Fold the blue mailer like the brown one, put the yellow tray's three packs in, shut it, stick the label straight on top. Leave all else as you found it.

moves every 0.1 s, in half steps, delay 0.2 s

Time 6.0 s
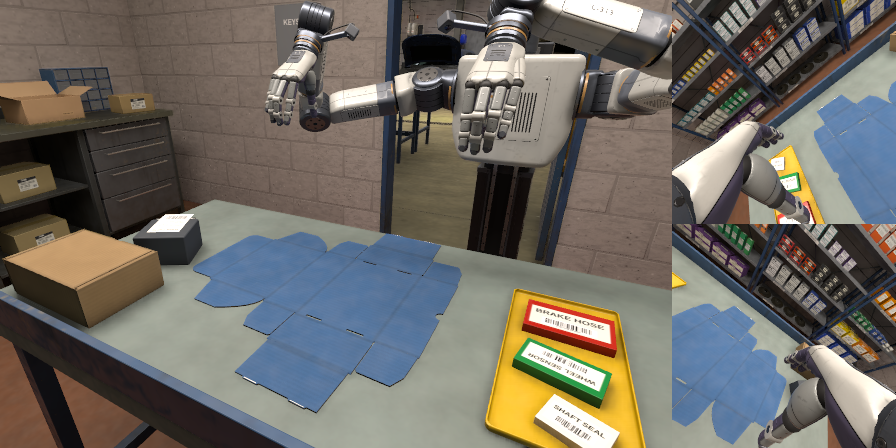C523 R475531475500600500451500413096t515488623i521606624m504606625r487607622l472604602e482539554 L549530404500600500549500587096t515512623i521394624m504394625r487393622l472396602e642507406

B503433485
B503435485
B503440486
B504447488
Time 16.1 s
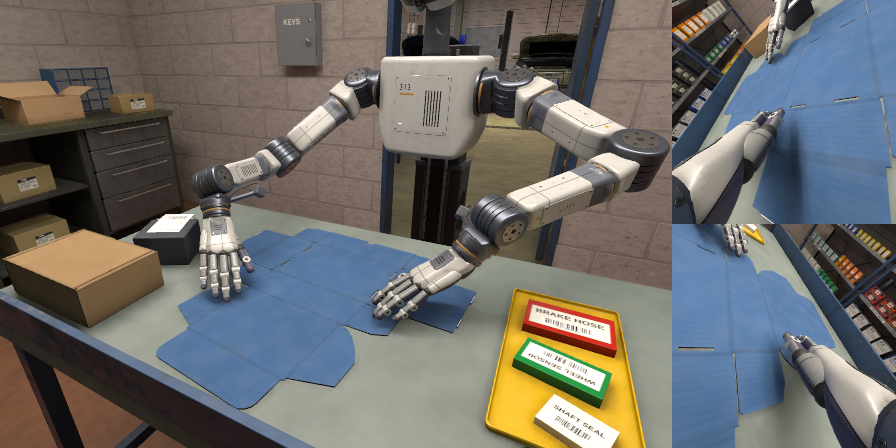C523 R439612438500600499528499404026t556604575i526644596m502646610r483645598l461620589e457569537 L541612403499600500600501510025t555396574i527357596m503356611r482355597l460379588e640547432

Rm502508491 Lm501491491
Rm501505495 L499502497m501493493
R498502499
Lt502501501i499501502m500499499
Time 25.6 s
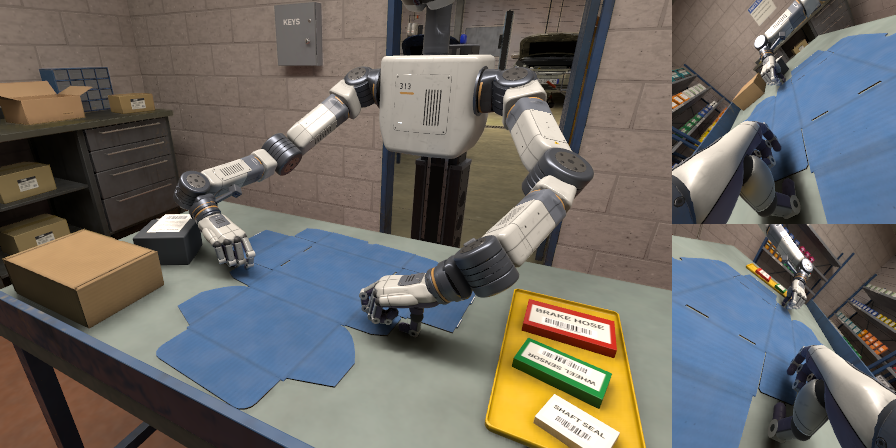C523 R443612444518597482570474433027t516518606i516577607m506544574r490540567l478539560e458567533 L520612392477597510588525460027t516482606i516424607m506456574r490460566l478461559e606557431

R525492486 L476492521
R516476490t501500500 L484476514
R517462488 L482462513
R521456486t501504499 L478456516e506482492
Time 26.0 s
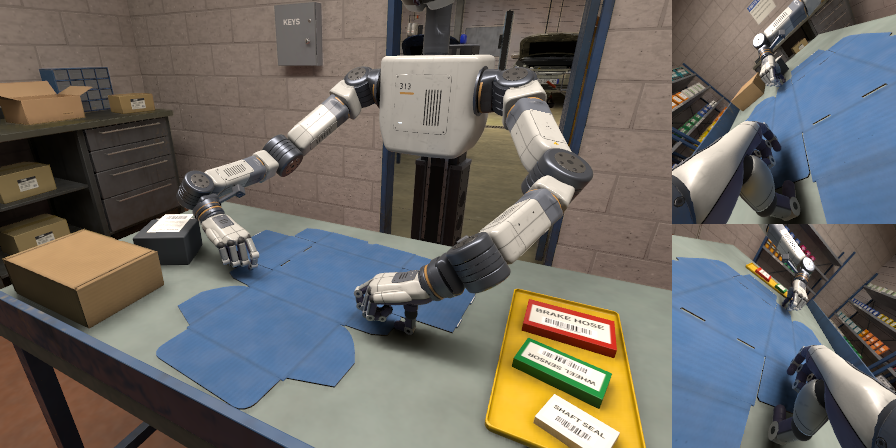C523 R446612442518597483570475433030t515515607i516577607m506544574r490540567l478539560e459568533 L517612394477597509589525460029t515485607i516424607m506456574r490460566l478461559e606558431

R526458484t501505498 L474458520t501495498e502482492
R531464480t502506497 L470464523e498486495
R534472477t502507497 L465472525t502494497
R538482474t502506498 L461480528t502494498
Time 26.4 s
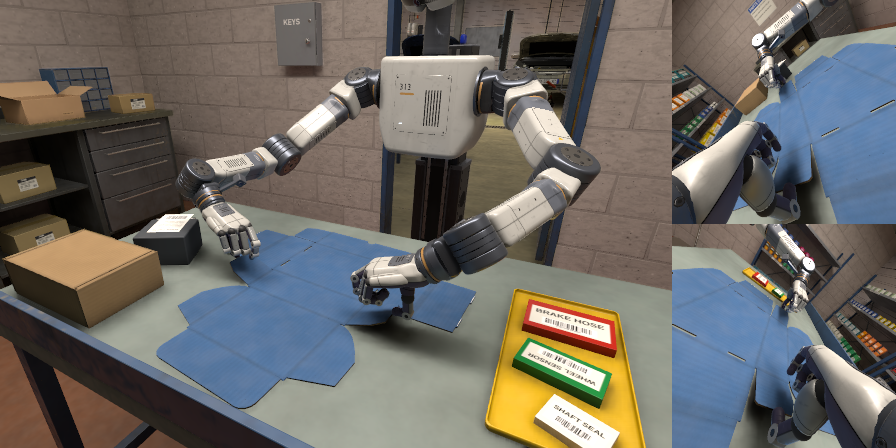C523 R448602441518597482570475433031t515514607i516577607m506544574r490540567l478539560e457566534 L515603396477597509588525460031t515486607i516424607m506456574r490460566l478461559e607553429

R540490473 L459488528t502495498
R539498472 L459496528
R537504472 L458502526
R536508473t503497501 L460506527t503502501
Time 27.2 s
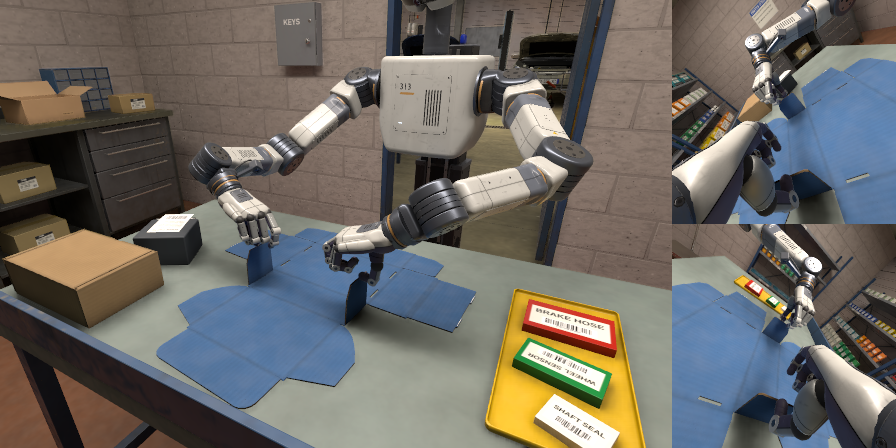C523 R460594432518597482570474433022t516523604i516577607m506544574r490540567l478539560e460566529 L502594404476597510588526460021t516477604i516424607m506456574r490460566l478461559e602551429

R526536480t501496501e513508493 L470536519t500505501
R520552488t500498500 L482548513
R513564493t499499500 L490564511
R506566496 L496566503t499500500
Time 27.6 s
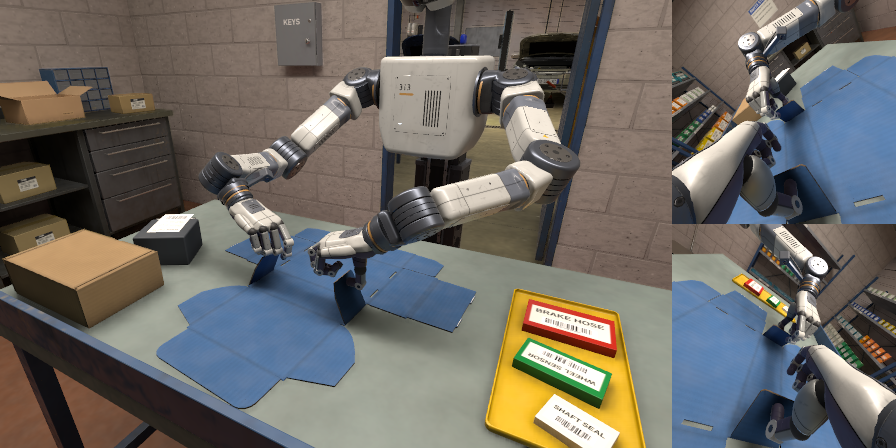C523 R467599428519597482570474433029t518516607i516577607m506544574r490540567l478539560e463568527 L496599408477597510588525460029t518484607i516424607m506456574r490460566l478461559e597553430

R501544498t499500500 L498546499
R500518500
Rt499501499 Lt499499499
R498504499
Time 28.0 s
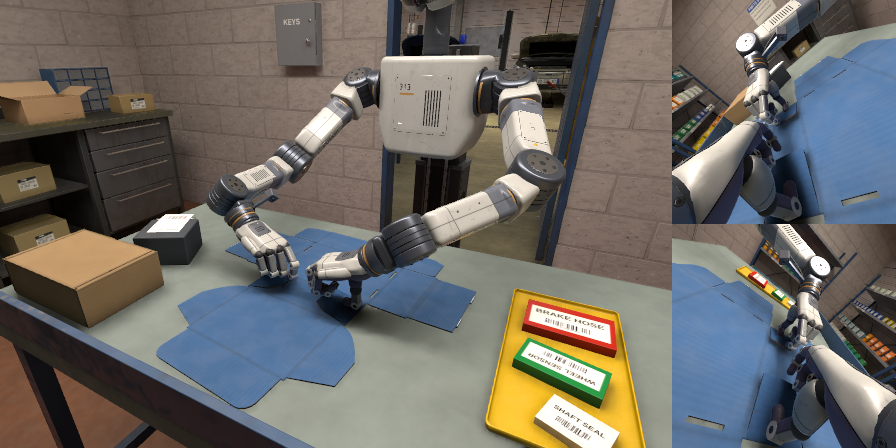C523 R469610427519597482570474433030t517515607i516577607m506544574r490540567l478539560e466571525 L494610410477597511588526461029t517485607i516424607m506456574r490460566l478461559e594558433

R498504499
R495482502t499501499 L501482498
R490442506500498500500 L507442495502502501500t499499499
R481408515 L521408490t499499500e532458476
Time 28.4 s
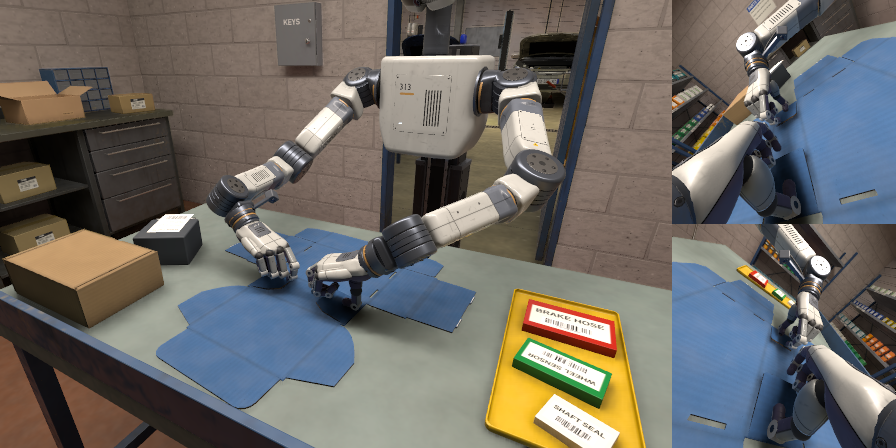C523 R468610427519597482570474433028t516517607i516577607m506544574r490540567l478539560e466571526 L495611410477597510588525461028t516483607i516424607m506456574r490460566l479461559e594558433

R477400529498496499500 L535400489500502500500e544454475
R470422550 L556422490500504500500t500501500e559468481
R463460573500496500500t501499500 L581460491e579484486
R456492587 L598492492500504500500t501500500
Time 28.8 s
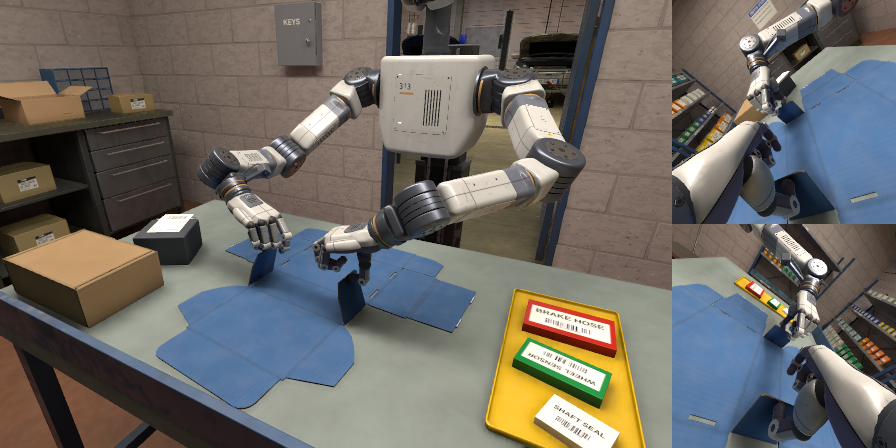C523 R464592433519596482571474435027t516518606i516577607m506544574r490540567l478539560e460567530 L501592408477597511587526459027t515482607i516424607m506456574r490460566l479461559e603550429

R457508595501496498500 L606508495
R457512597501496498500 L605512497502504501500
R457514597 L606514495
R458516596502496501500 L606514495501504498500
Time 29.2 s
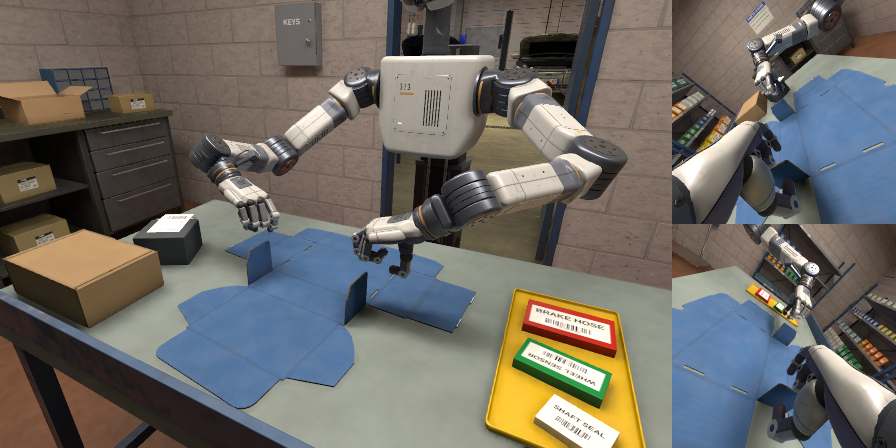C523 R456591449519596482572474436028t516517606i516577607m506544574r490540567l478539560e455569542 L519592407477597511587526457027t516483607i516424607m506456574r490460566l479461559e618550428

R456516596 L606516495501504498500e583492517
R458522593501496498500 L601524495e573492519
R458536587 L595538494500504500500e565496522
R466560568500496500500 L575560493
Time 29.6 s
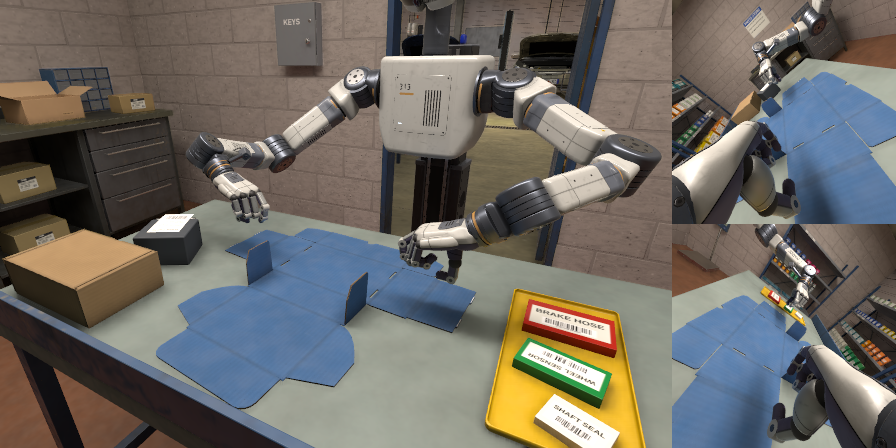C523 R446595471519597483574474438028t516517606i516577607m506544574r490540567l478539560e451572562 L543595406477597512586526455027t516482607i516424607m506456574r490460566l479461559e639550432

R475584541 L547582490501504498500
R485582517 L522582491
R494552504 L507552495
R498524499 L501524498500500500500
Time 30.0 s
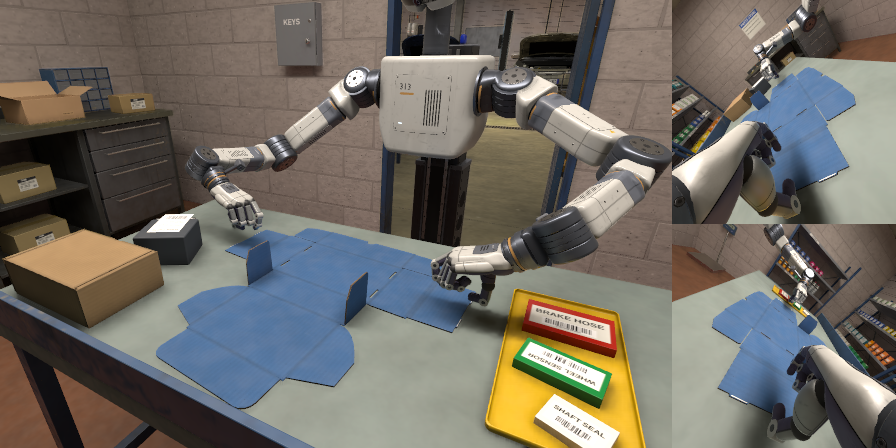C523 R441609481520597483575474439028t516517606i516577607m506544574r490540567l478539560e452575570 L554609404478597513585526453027t516482607i516424607m506456574r490460566l479461559e644554436

R499514502 L500512500
R506510496 L493510505
R517508488 L482510513
R524498483501498498500 L476500517t500501500
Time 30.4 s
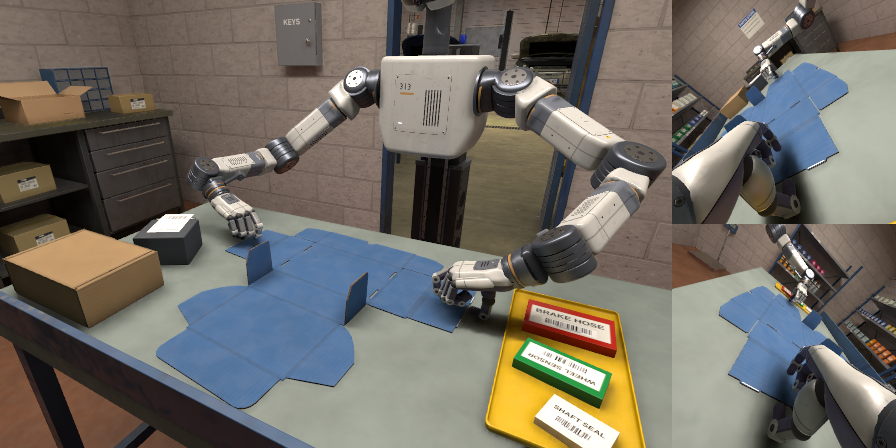C523 R441612481520597483575474439027t516518606i516577607m506544574r490540567l478539560e453576569 L555612404477597512585526453027t516482606i516424607m506456574r490460566l479461559e643555436

R518480487e495494497 L480482512
R518464487t500501500 L480464512
R521450486 L478450516
R529452483t499505498 L474450520t500495498
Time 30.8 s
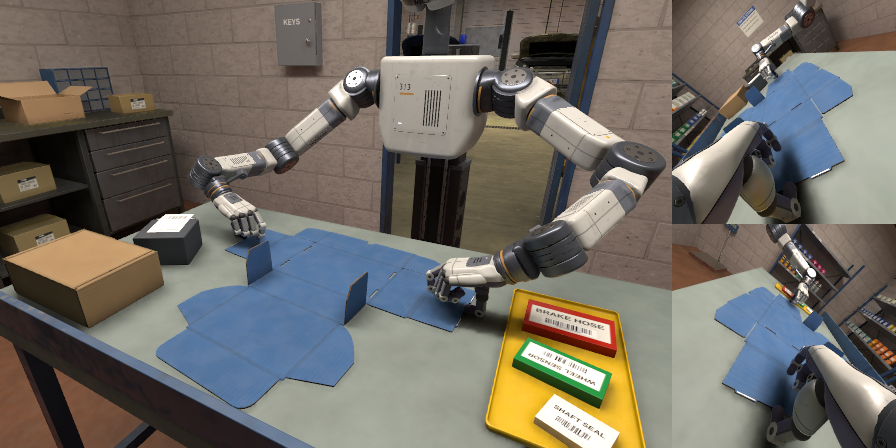C523 R443610479520597484575475439031t517514608i516577607m506544574r490540567l478539560e453576569 L552611405478597512585525454031t516486608i516424607m506456574r490460566l479461559e643555436

R536458478t500507497 L467458526t500493497e496486494
R534474477 L467474526e491488491
Rt500508497 L474492520t501492497e493498496
R513502491 L486500511t501493497
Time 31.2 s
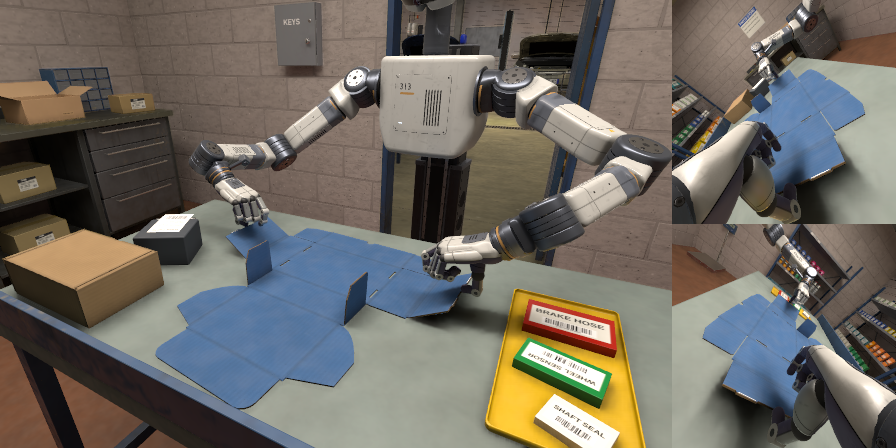C523 R447599477519597483575475439030t516515607i516577607m506544574r490540567l478539560e451573568 L549599408478597511585524454030t515486607i516424607m506456574r490460566l479461559e643550434

R501494498t501505498 L497492501
R511486510 L505488516504502502500
R541486530t501500500 L512486551t501500500
R569490546t500496501 L517490582t500503501
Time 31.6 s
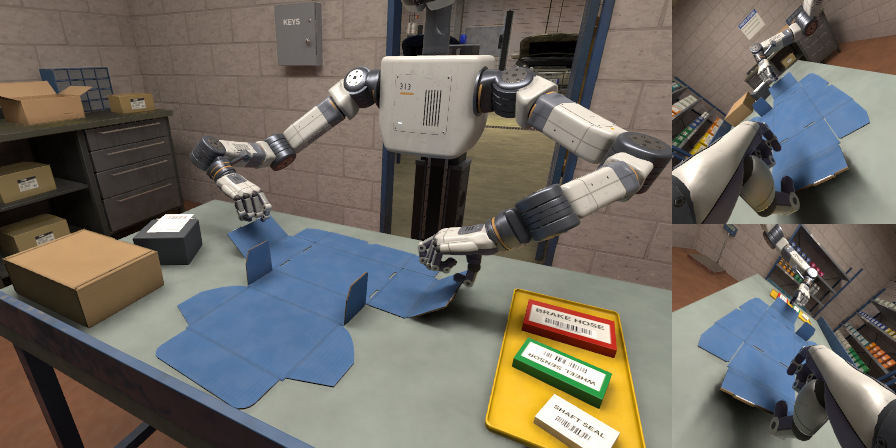C523 R448597477520597484575474439023t516522605i516577607m506544574r490540567l478539560e450573569 L548597409478597512585525453023t516478605i516424607m506456574r490460566l479461559e644550434

R580494550t500496502 L518492592t500504502
R578496546 L515498590
R578502544 L512502587e544480520
R571516536t500499500 L507516580e530488515
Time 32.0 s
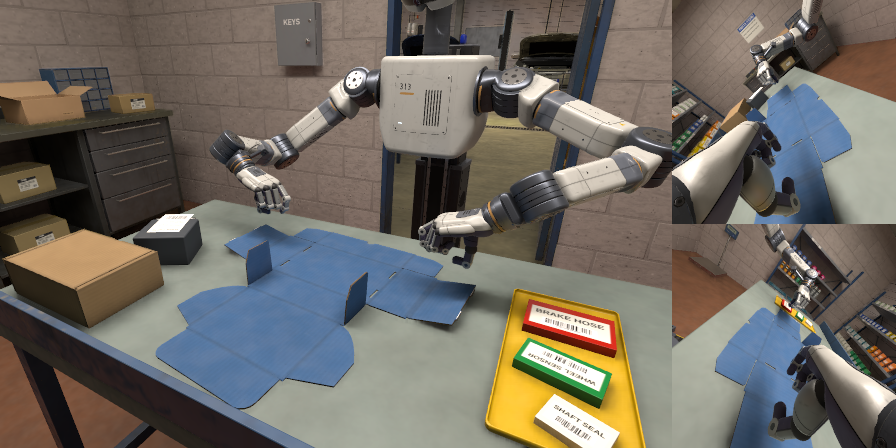C523 R461595485520597483575474439027t516518606i516577607m506544574r490540567l478539560e452575578 L551595424477597512584526453026t516481606i516424607m506456574r490460566l479461559e652548438

R560542524 L501540565e515502510
R538546510 L495546540e502514505
R518528500 L495528515
R504508497 L496508503
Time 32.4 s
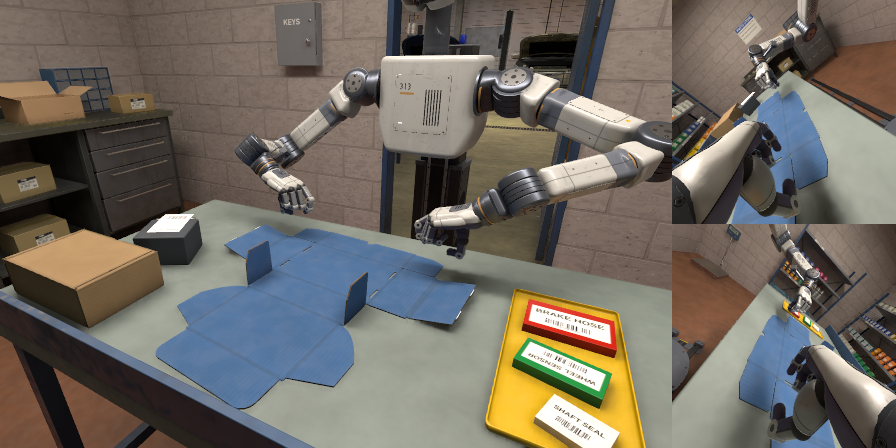C523 R474600492520597483575474439028t516517606i516577607m506544574r490540567l478539560e456577589 L552601440477597512585526453027t516482607i516424607m506456574r490460566l479461559e659546441

hold
hold
R497530501 L500532500
R497558501 L498558499
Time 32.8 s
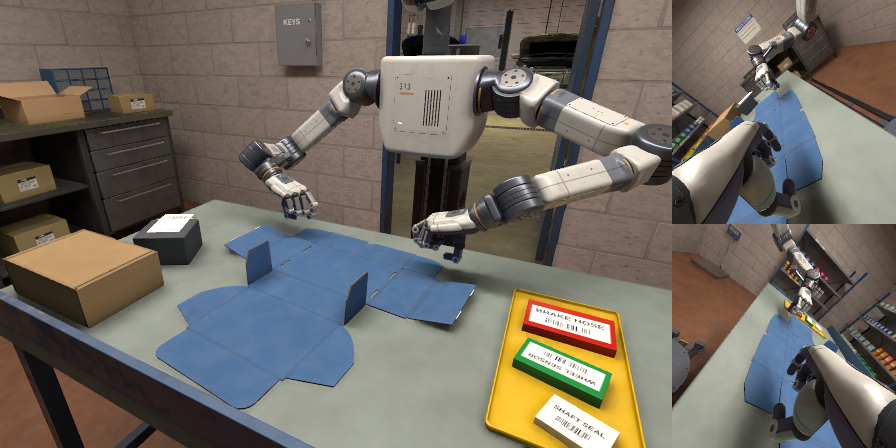C523 R475602492520596483575474439028t516517606i516577607m506544574r490540567l478539560e457578590 L551602441477597513584526453027t516482607i516424607m506456574r490460566l479461559e658548441

R498556499 L498556499
R499530497 L498530499
R500516500 L500516500
R503514499 L499512502
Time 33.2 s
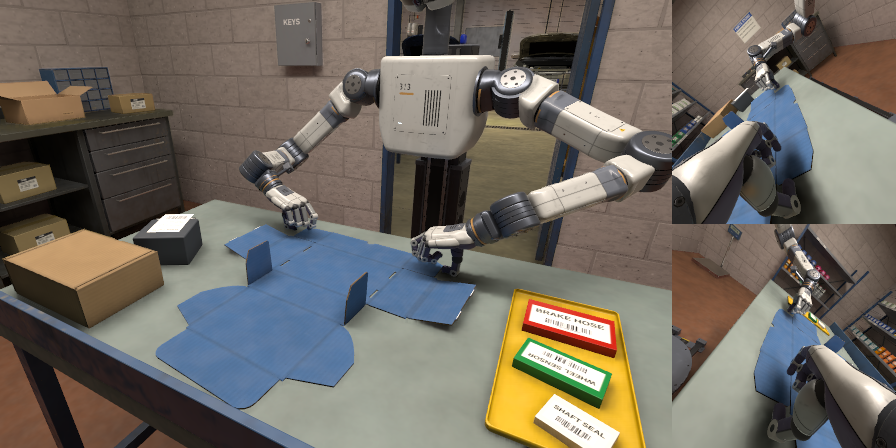C523 R475612491521596484575474439028t516517606i516577607m506544574r490540567l478539560e460581590 L551612440477597513584526453027t516482607i516424607m506456574r490460566l479461559e657552442

R513510491 L487510509
R524506483 L476506517t500501500
R524492483 L474492516t500501500
R515476488 L483476512
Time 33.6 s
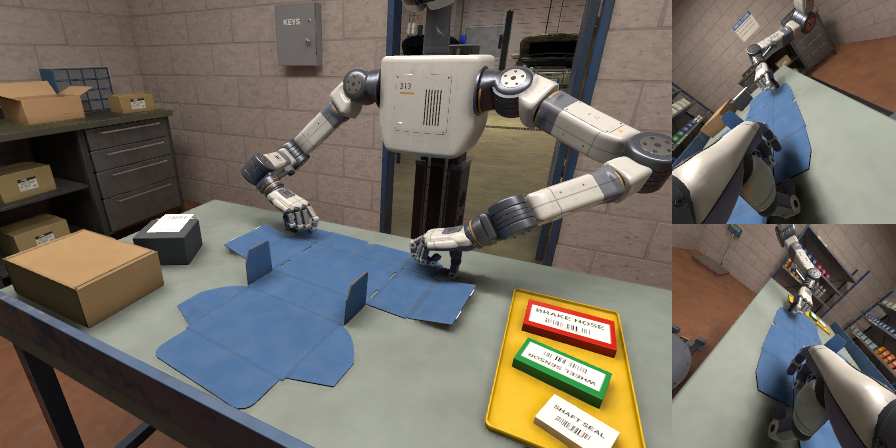C523 R477612490520597484575474439028t516517606i516577607m506544574r490540567l478539560e460582589 L549612442478597512585525453027t516483607i516424607m506456574r490460566l479461559e655553441

R517462488 L483464512
R522456488t500505498 L483456516t500495498
R527458487t500506497 L477458520
R531466482t500507497 L471464521t500493496
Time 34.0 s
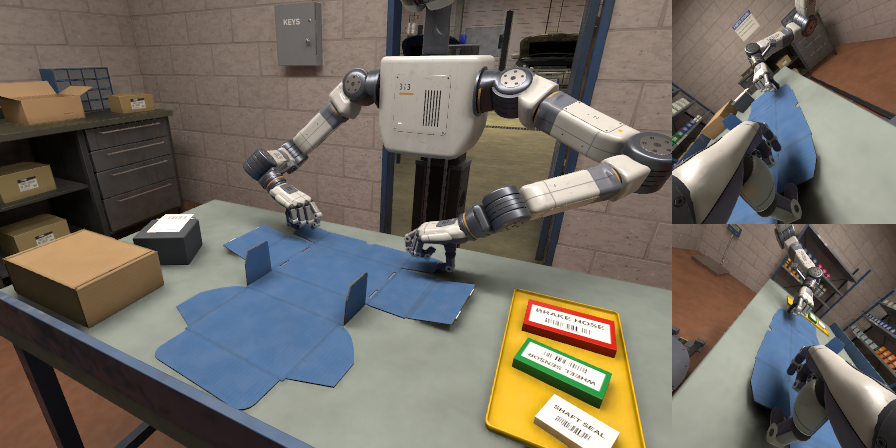C523 R478607489519597484575475439033t516512608i516577607m506544574r490540567l478539560e459581588 L548608442478597512585525453032t516488608i516424607m506456574r490460566l479461559e655552441

R536472478t501508497 L467470526t500492496
R539480477t501508497 L463478528t500491496e476498486
R540488473 L458486530t500493497
R541498472 L457496528
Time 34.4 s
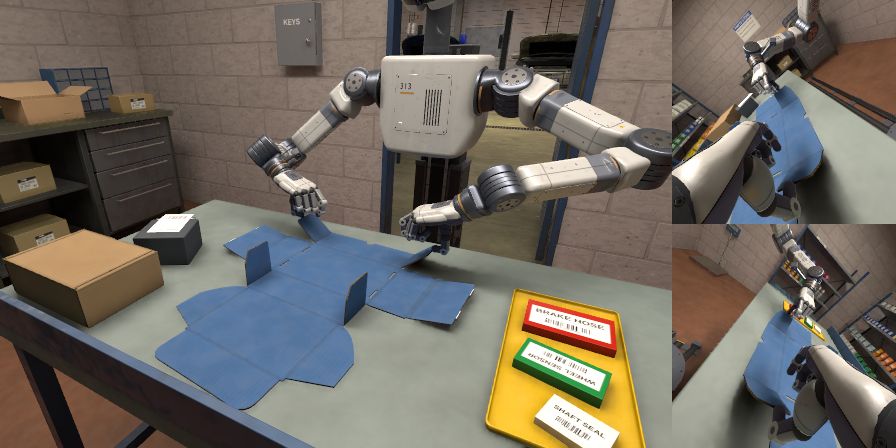C523 R482598487518597483575475439028t515517606i516577607m506544574r490540567l478539560e457580585 L544598445478597511585525453028t515483606i516424607m506456574r490460566l479461559e653550439

R539502472 L460502527t501501500
R539504472t502497502 L461506525t501504502
R538508474501500498500t502495503 L462510526t501506502
R536514473t502493503 L463514524t501508503
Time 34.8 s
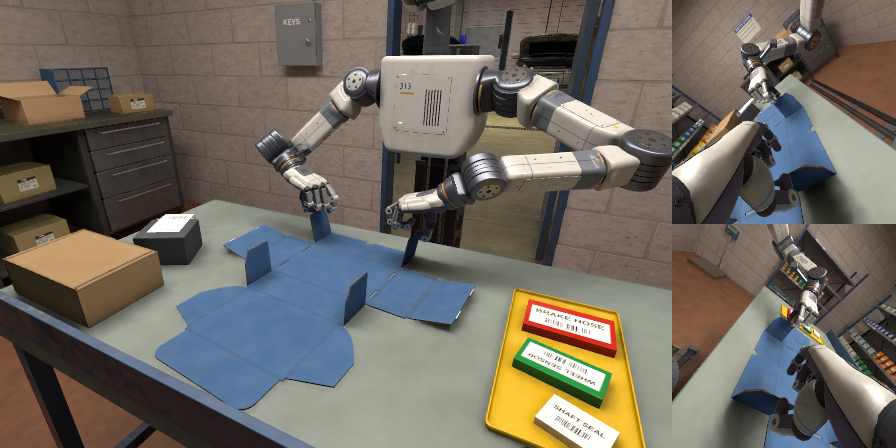C523 R489595482519597483575474439021t515524603i516577607m506544574r490540567l478539560e458581579 L537595450477597511585525453020t515475603i516424607m506456574r490460566l479461559e648550436

R535518475t501491503 L466518523t501510503
R535520475t500492502 L464520522t501508502
R527532482t500495501 L472532520
R520552488 L481552515
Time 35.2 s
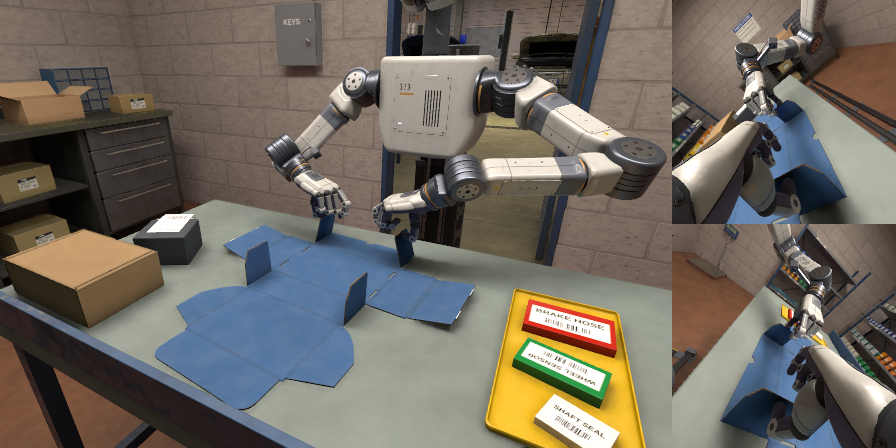C523 R497597477520597484575475439028t517517607i516577607m506544574r490540567l478539560e460584573 L529597455478597512584526453027t517483606i516424607m506456574r490460566l479461559e641553434

R512566495t500499500 L489566508t500501500
R504564497 L495564502
R500542500t500501499 L500542500t500500499
R500518500t500502499 L502518501t500499499
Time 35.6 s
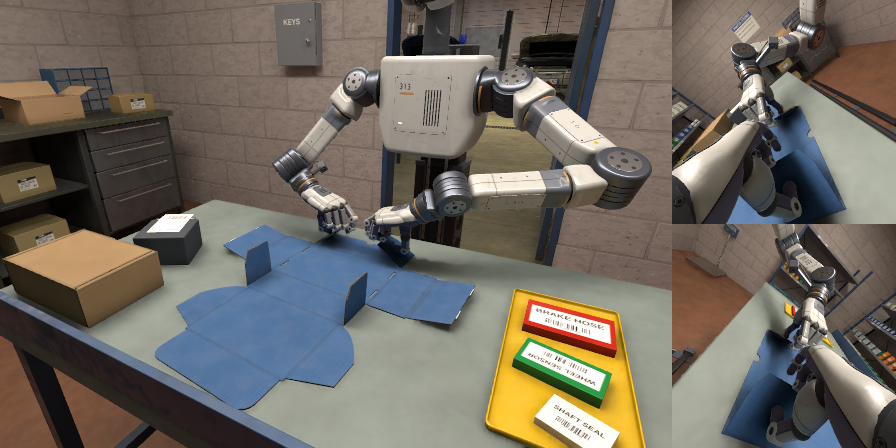C523 R500607475520597484575474439031t517514607i516577607m506544574r490540567l478539560e464587572 L526607457478597513584526453030t517485607i516424607m506456574r490460566l479461559e637558435

hold
Lt500499499
Rt500501499
R497482501 L501482498e504486493
R489444504501504498500 L507440495e513468488
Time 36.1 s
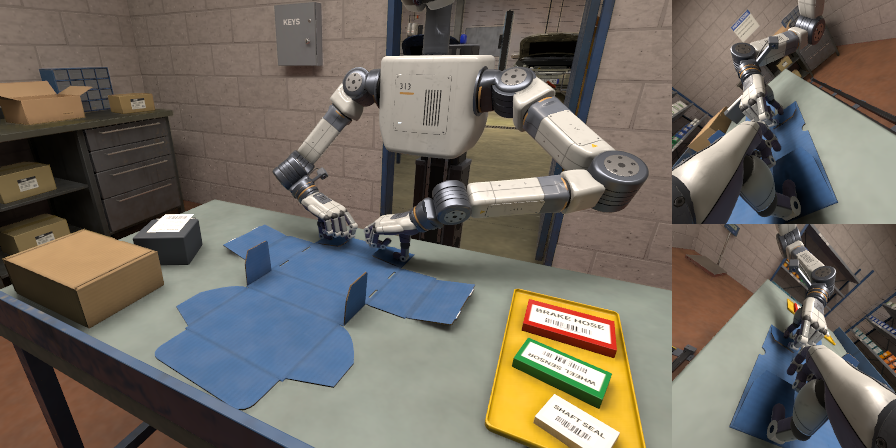C523 R500610475520597484575474439029t516516607i516577607m506544574r490540567l478539560e465588574 L526611457478597512585526453028t516483607i516424607m506456574r490460566l479461559e637560436

R483410503500506500500 L516406481e522454487
R485400495500508500500 L526398471e530450490
R494418468500506500500 L534424450
R503450432500506500500 L541458424
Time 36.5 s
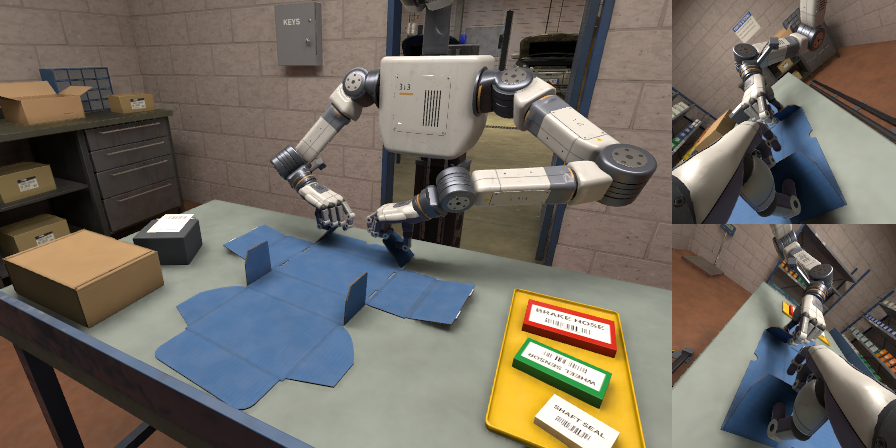C523 R498598475519597483573475437027t516518606i516577607m506544574r490540567l478539560e460585571 L528598455477597512584526453027t516483606i516424607m506456574r490460566l479461559e640552434

R510482404500506500500 L546488405
R515498395500508500500 L548504401
R517504396500508500500 L548508401
R517508399498508499500 L547508403
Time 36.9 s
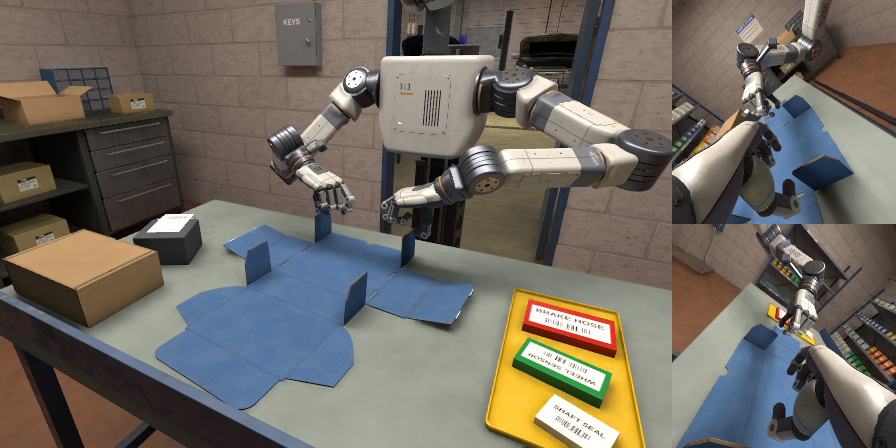C523 R499589461519597483570475434027t516518606i516577607m506544574r490540567l478539560e462583554 L537590440477597513584526453027t516483606i516424607m506456574r490460566l479461559e647548435

R515526409498508499500 L548508401
R511554425 L546510400e499492497
R506580452499506502500 L543522405
R502596479499508502500 L540540417
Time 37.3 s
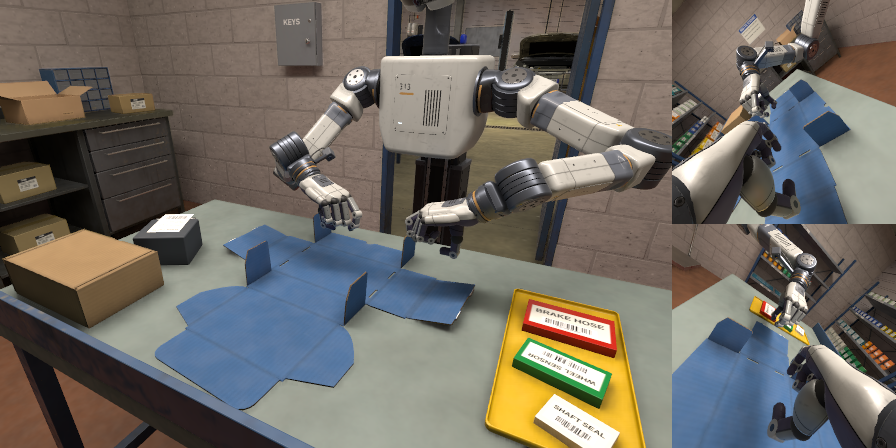C523 R502591443519597482567474431027t516518606i516577607m506544574r490540567l478539560e466582541 L545591422477596513584526453027t516483606i516424607m506456574r490460566l479461559e649548436

R500584496 L530568441
R499554502497504501500 L513590471
R500526500 L504590493
R499518502 L500564500498498499500
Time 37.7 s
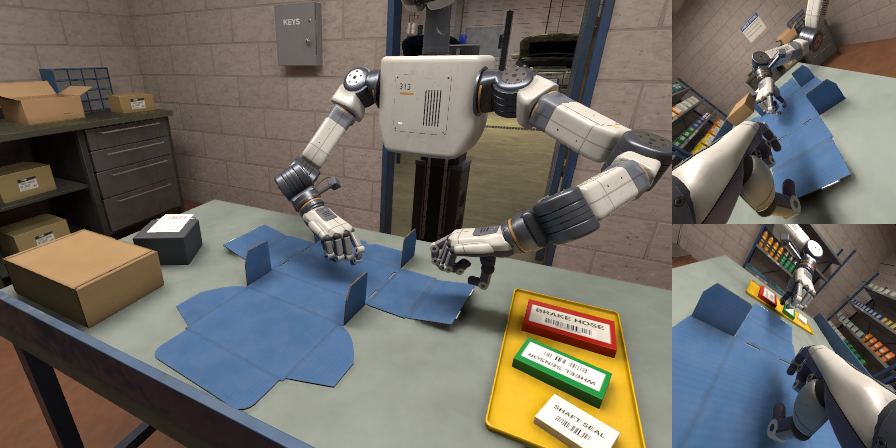C523 R502608437517597481564475428027t516518606i516577607m506544574r490540567l478539560e472586540 L554599405477596513584527453027t516483606i516424607m506456574r490460566l479461559e646550435

R499512502 L490530506
Rt500499500 L470510519e490502497
L460484527
L463450524
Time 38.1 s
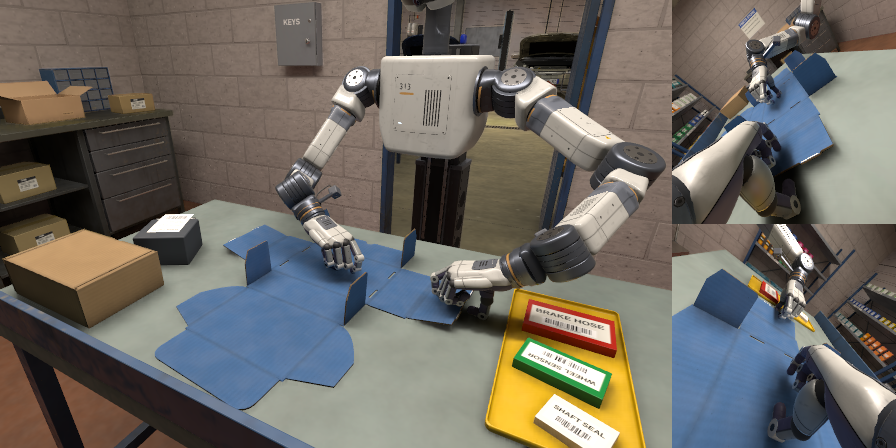C523 R502612437517597480564474428027t516518606i516577607m506544574r490540567l478539560e473587541 L553612405477597512585526454027t516483606i516424607m506456574r490460566l479461559e642556436

R500508500 L467420521
R500508500501500498500t500498501 L464408522
L453412530
L447424534e481474484
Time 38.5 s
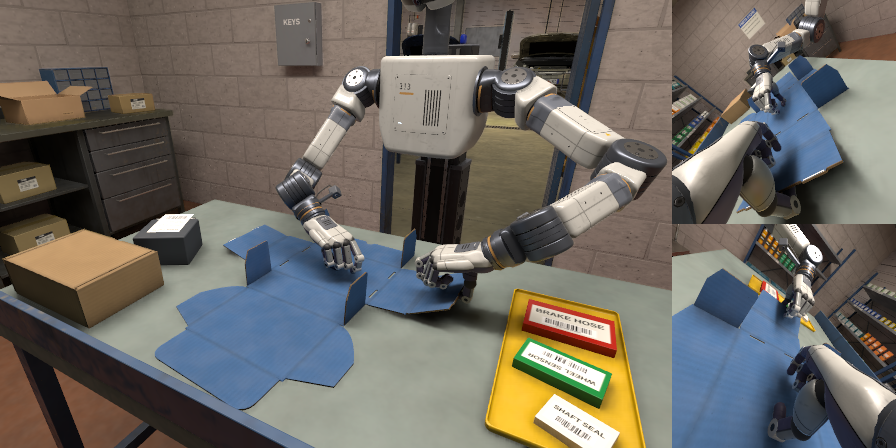C523 R502612437516597480564474428027t516518606i516577607m506544574r490540567l478539560e473587541 L546602410477597512585526454027t516483606i516424607m506456574r490460566l479461559e642552434

R499510502 L443438538e473476482
L436448542
L436462542
L443476536t500499500
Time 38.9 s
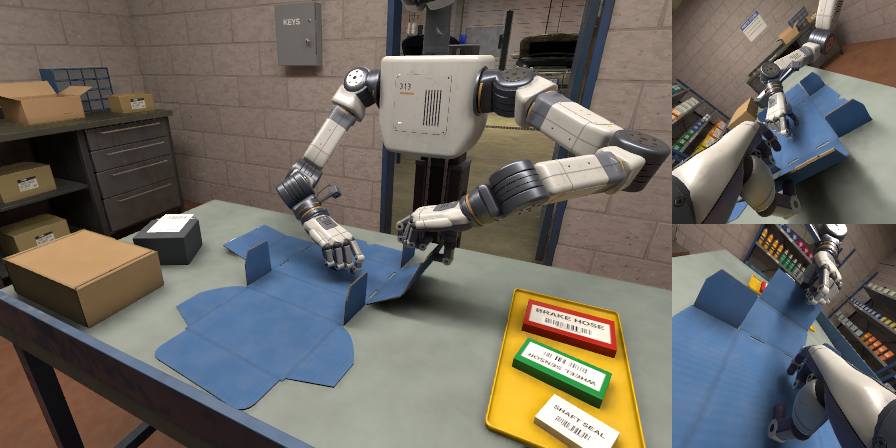C523 R502612437517597480564474427027t516518607i516577607m506544574r490540567l478539560e473587541 L536588416477597512585526454028t516483607i516424607m506456574r490460566l479461559e639548432

Rt501498500 L461488525
hold
L514504489
L553506462
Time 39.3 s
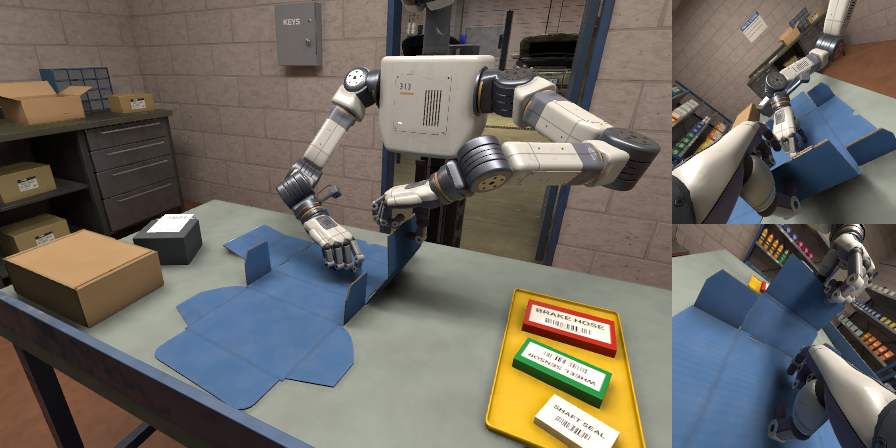C523 R502612437517597480564474428027t516518607i516577607m506544574r490540567l478539560e473587541 L525581424477597512585525453028t516483607i516424607m506456574r490459566l479461559e632547429

Rt501497500 L577490445
L581464442e547476508
L562458457e536472505
L529474479
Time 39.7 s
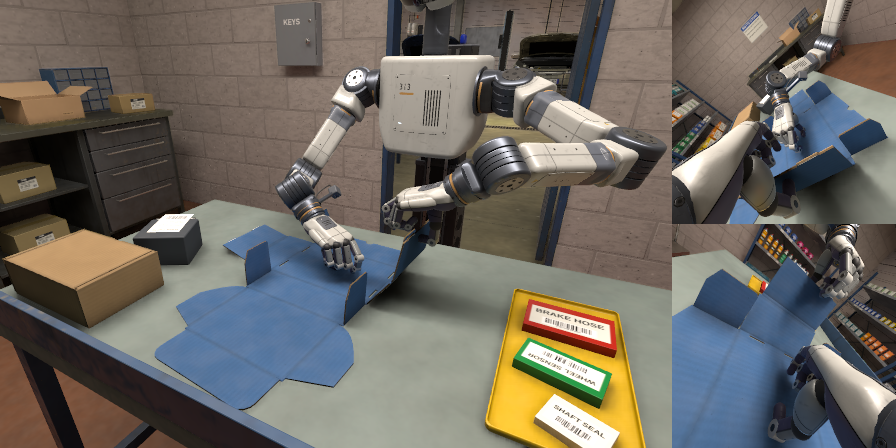C523 R502612437517597480564474427027t516518606i516577607m506544574r490540567l478539560e473587541 L534581418477597512585526454027t516482607i516424607m506456574r490460566l479461559e637546431

L507494495t500501500
hold
hold
hold
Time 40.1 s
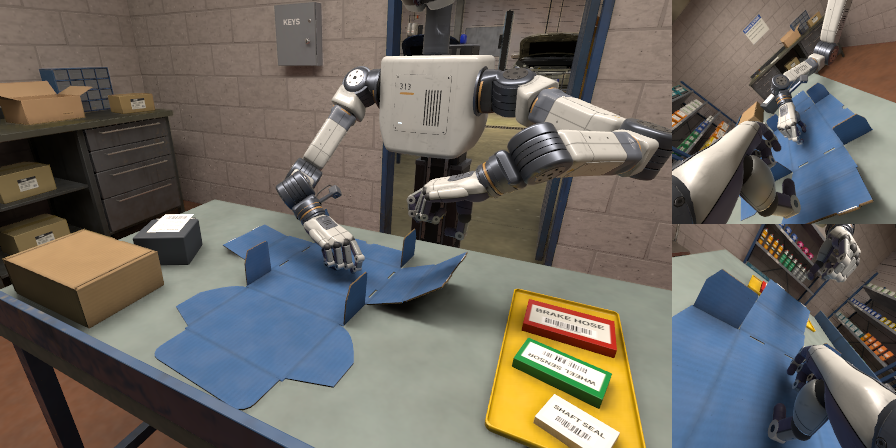C523 R502612437517597480564474428028t516517606i516577607m506544574r490540567l478539560e473587541 L542575413477597512585526454027t516482607i516424607m506456574r490460566l479461559e642543431

Rt502498500
L497502496
hold
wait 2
Li500499501
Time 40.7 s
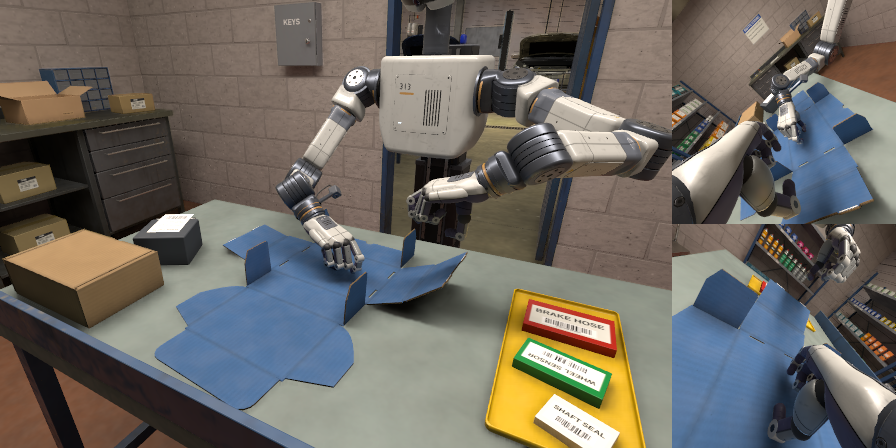C523 R502612437517597480564474428028t516517606i516577607m506544574r490540567l478539560e473587541 L542575412477597512585526454028t516483607i516424607m506456574r490460566l479461559e642543431

Lt513493503i500492504m500500505r500500501
Lt538475501i501470508m499489532r499500517l500501506
Lt550454491i503446497m497446551r496473548l497492530
Lt540439475i509446487m498402529r493421547l487457544
Lt510438467i508467485m500402495r493402517l481426526
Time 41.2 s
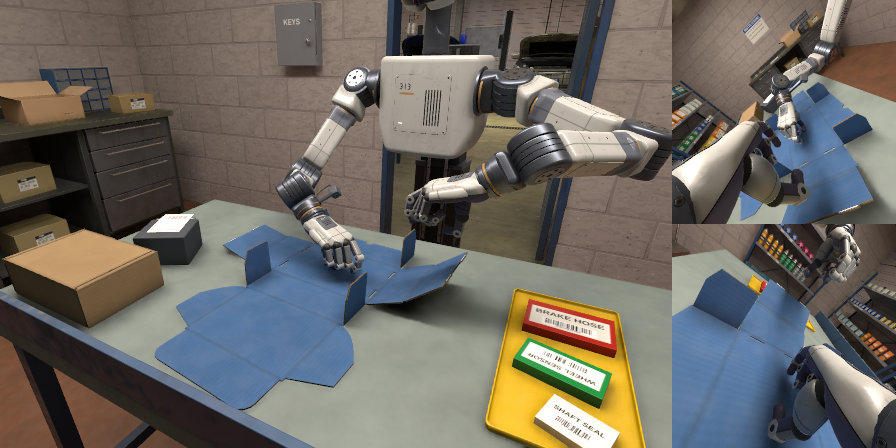C523 R502612437517597480564474428028t516517606i516577607m506544574r490540567l478539560e473587541 L542575412477597512585526454028t552462609i517394615m505445608r490459587l480462569e642543431

Rt501497500 Lt489454472i507485489r496424488l483427498
Lt483475485r499468482l493459485
Lt491491494i502496496m500495494r500490491l499484487
R498504504 Lt495497500r500494493l501493493
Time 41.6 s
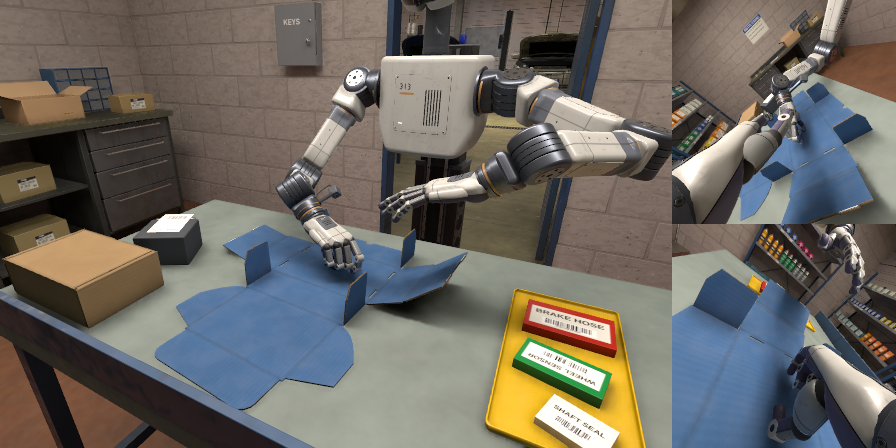C523 R502612437517597480564474428028t516517606i516577607m506544574r490540567l478539560e473587541 L542575412477597512585526454031t561399574i526358598m505348604r483361604l460384592e642543431

R487468512501498498500 Lt497499502l501495496
R472434524501496498500 Ll500498498
R446432544498494499500t500501500 Lt499500500
R427460564500494500500 L495502506t498499499l500499498
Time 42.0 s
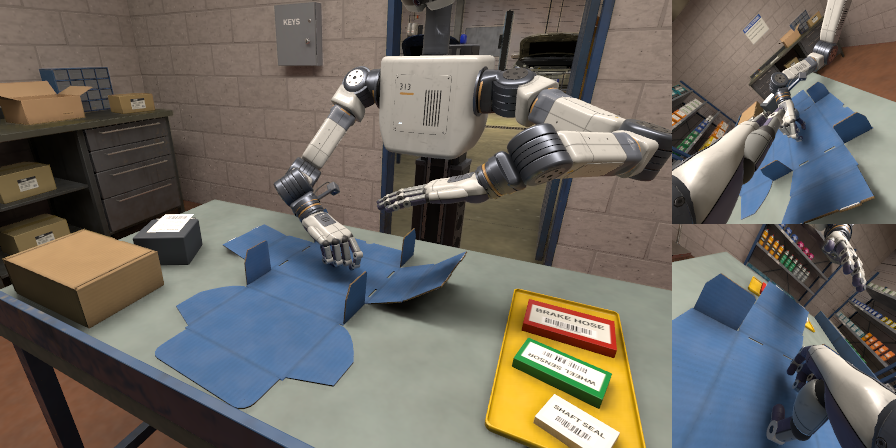C523 R500605439517597481565474428030t517515607i516577607m506544574r490540567l478539560e470585542 L542575412477597512585526454030t556397575i526356596m504347602r483355597l460377585e642543431

R415486576500494500500t499502499 L474514525498500495500t500500499l500498498
R413496575501494498500 L448528545494500490500
R413500575501492498500 L434534556493500487500
R410498576500492500500 L432536560493500487500l499498498
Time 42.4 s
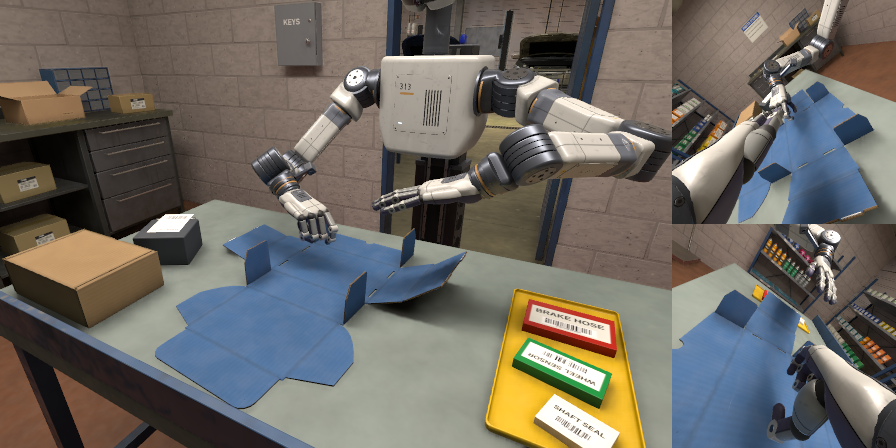C523 R486600451518597481567474431028t516517607i516577607m506544574r490540567l478539560e463583550 L539577415479597512585524453029t555396574i526356596m504347602r483355597l460378586e641543431

R408496570500494500500 L434534560493500487500e444504487
R405494564502494501500 L434534560493500487500e439502487
R402492556502494501500 L432534560494500490500e434502489
R400492552500494500500 L433536558494500490500
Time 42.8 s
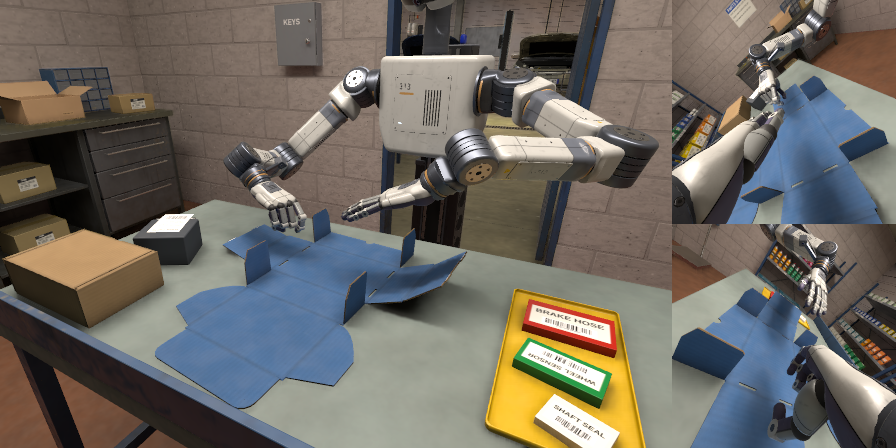C523 R468599466519596482570474434027t516518606i516577607m506544574r490540567l478539560e456579564 L525584427489599506587513453029t555396574i526356596m504347602r483355597l460377585e630545429

R396496550501494498500 L435542557493500487500
R404506548502494501500 L440548552493500487500
R429542534502494501500 L447562543493500487500
R459578519500494500500 L457572532492500489500
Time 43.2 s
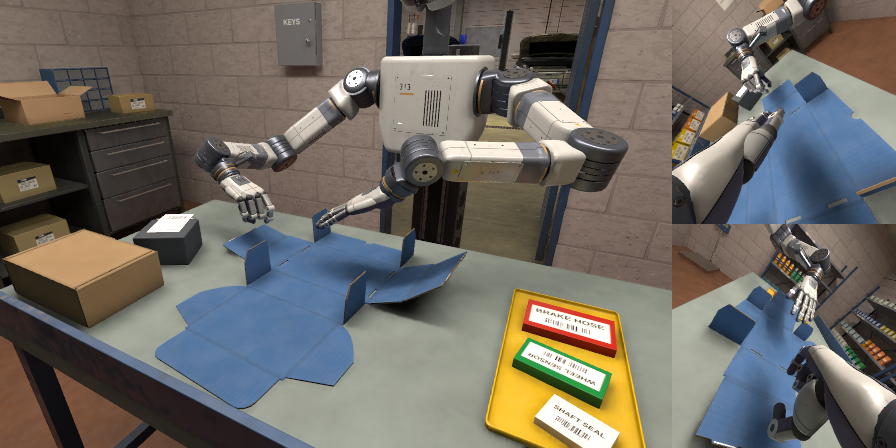C523 R445598478520596483573474437027t516518606i516577607m506544574r490540567l478539560e450573569 L510594440498600501588502452029t555396574i526356596m504347602r483355597l460377585e612547427

R485580508 L467582526492500489500
R496552503 L473580518494500490500
R500522500 L487562509496500494500
L500540500e493510505
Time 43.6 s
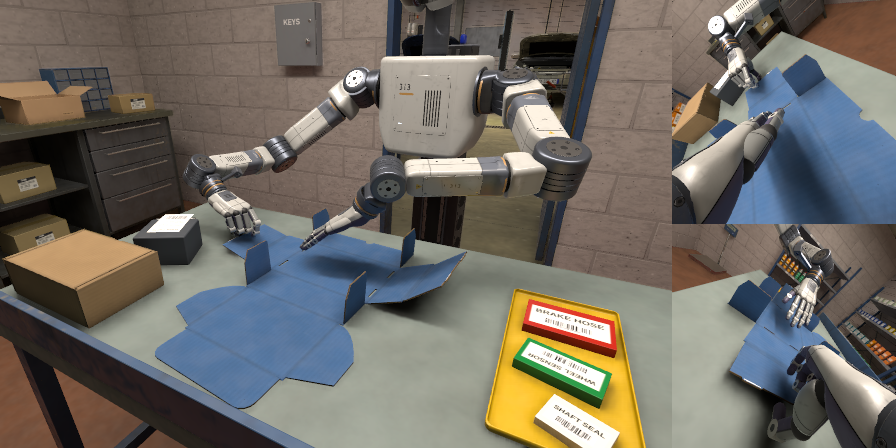C523 R439611480521596483575473440027t516518606i516577607m506544574r490540567l478539560e452574568 L504607445506600497588493452029t555396574i526356596m504347602r483355597l460377585e603551429

R501504498502500501500 L510528494
L513528491
Rt500499500 L513532493m500501502
L513534493i500501502
